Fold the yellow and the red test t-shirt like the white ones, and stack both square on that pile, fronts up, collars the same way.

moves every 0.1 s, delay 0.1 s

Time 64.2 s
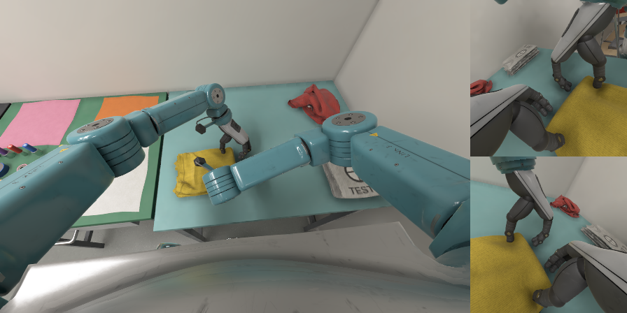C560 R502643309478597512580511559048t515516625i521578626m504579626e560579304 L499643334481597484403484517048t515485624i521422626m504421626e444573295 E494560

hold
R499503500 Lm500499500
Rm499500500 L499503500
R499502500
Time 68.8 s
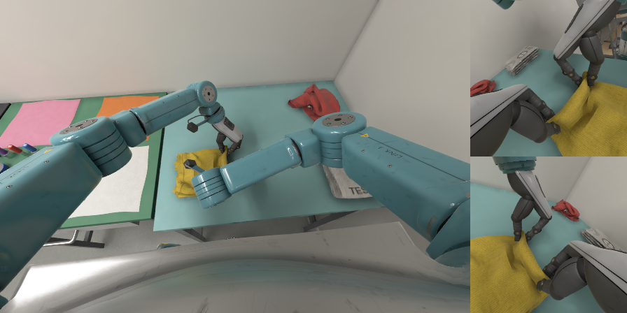C560 R497639307481597512578507562002t516532624i522550625m503549625e554578304 L494639334483597485402486516002t516467624i521451625m503450626e436572295 E494560

R497473501502494494500e485467515 L498472501500496496500m501516491
R498472501502494495500e485463515 L498472502501496496500
R499473501501494495500e488465512 L499472502501496495500
R500473501501494495500e491466510 L499472502501496495500
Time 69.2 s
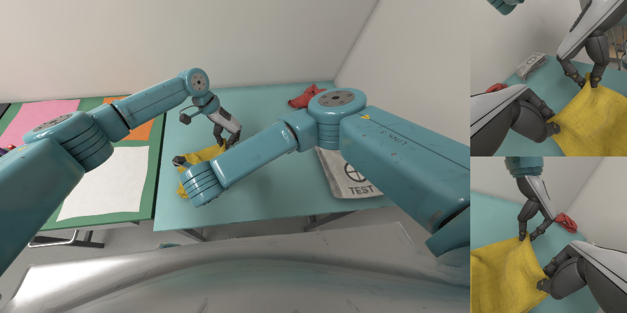C560 R496628308488598513573500569002t516533624i522550626m503549625e548567309 L493628335489598485401491511002t516467624i521451625m504450626e428570295 E494560

R502473502501494496500e494470507 L500472502501496495500
R503473501501495497500e497470507 L501472502501495495500
R505473502500496497500m503486492e500471506 L503473502501495495500
R506473503500496497500e502473504 L503474503501495495500
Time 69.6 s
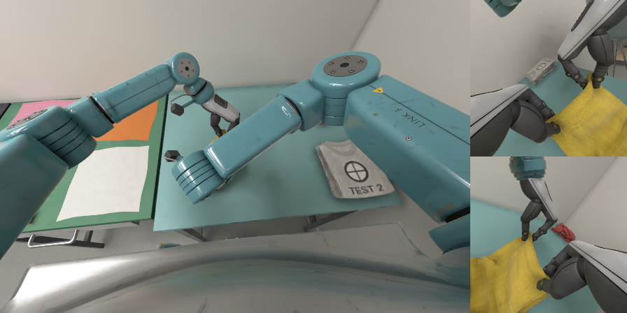C560 R497616308492599514567495574002t517533624i522550626m503549625e546553313 L494616335497599486400498504002t516467624i521451625m504450626e422567295 E494560

R507474503501495497500e505473504 L503474503501495495500
R509474503501495497500e506473503 L504474503501495495500
R510475503501495497500e507471502 L505475503501495495500
R512475504501496497500e509466501 L506476504501494495500
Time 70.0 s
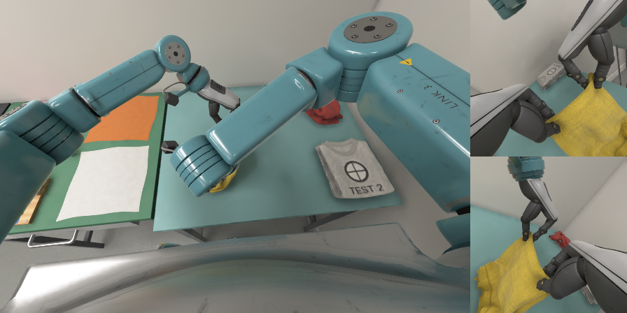C560 R500605310495599514561492579002t517533624i522550626m503549625e548542314 L496605336505599488400505497002t516467624i521451625m504450626e418564295 E494560

R513477505501495497500e511463500 L507477504501493495500
R515479506501494497500e514461498 L508478504501492494500
R517481507501493496500e515464496 L509481505501492495500
R519482508501492495500e517465493 L510483505502491495500
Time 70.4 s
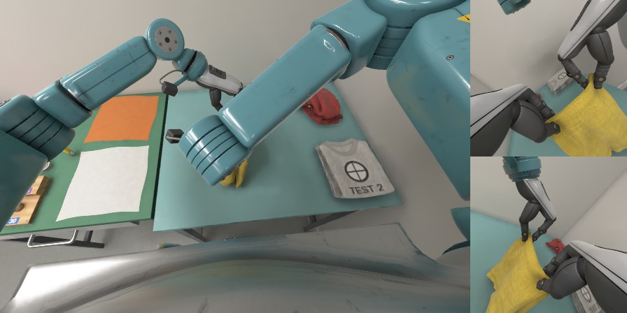C560 R506595312498599516555488583002t517533624i522550626m503549625e552527314 L499595338513599490402512487002t516467624i521451625m504450626e416562295 E494560

R521486509500492495500e522471494 L511486504502491496500
R522487510500493496500 L511487505501491496500
R523488511501494497500 L512489505501492497500
R523489511501493497500 L512490505501492497500
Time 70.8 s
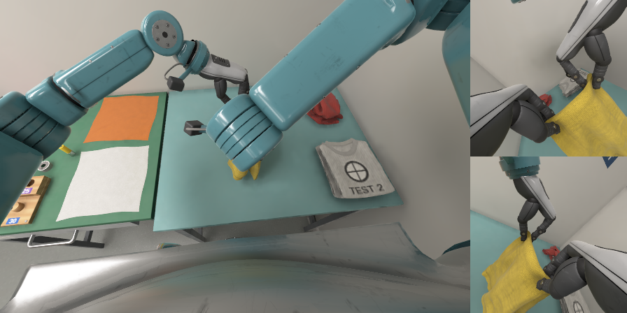C560 R514589315502599516545484588002t517533624i522550626m503549625e561515312 L503589340520598495405518475001t515467624i521451625m504450626e416560295 E494560

R523491511501493496500 L513491504501492497500
R523492511501494496500 L513492504501492498500e503494502
R523492511501494497500 L513493504501492498500e504493503
R524493511500493497500 L513493504501492497500
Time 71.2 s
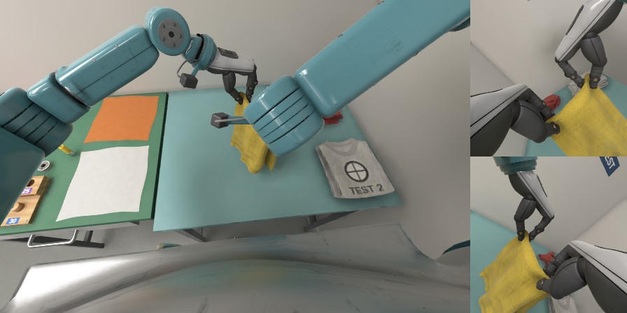C560 R524585320506598518535481592002t517533624i522550626m503549625e574511309 L509585342524597499409522465001t515467624i521451625m504450626e417559296 E494560

R524494512500493496500 L514494504501492497500
R524495512501494496500 L514495504501491498500
R524496512501494497500 L515496503501491498500
R524497512500493497500 L515497502500491497500
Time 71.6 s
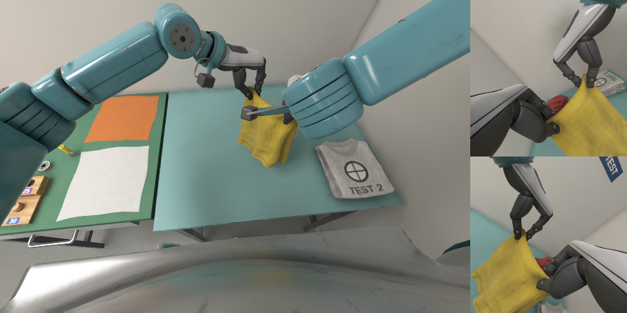C560 R534583325509598519526479594002t517533624i522550626m503549625e588510304 L515583344527596503415526455001t515467624i521451625m504450626e419557298 E494560

R524498513500493497500 L516499502500491496500
R524499514500493497500m502486492 L516500502500490496500
R524500513500493497500e535514480 L517500502500490497500
R524500513500493497500e535519479 L518500501500490497500
